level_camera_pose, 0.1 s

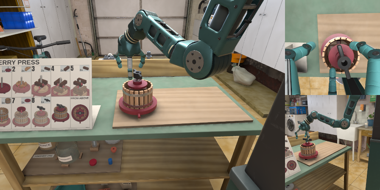R -56 252 722, -3 94 33, 89 17 -42, 91, tips 0 -54 152, 46 27 152, -46 27 152. Base. Camera 458, 0 47 88, 100 0 0
R486563430497594533589517458091t500500500i500500500m500500500 B500500500

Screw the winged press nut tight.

R483562438496592540591520463092t500499500i500501500m499500500
